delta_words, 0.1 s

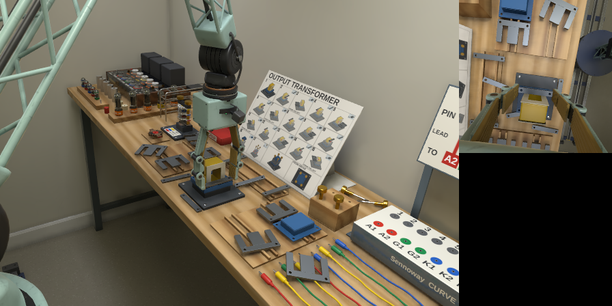R -7 570 991, 1 100 0, -83 0 -55, 95. Camera 639, 2 45 89, 100 -5 0

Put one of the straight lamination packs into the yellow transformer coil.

R down 1 tipaway 0 open 10
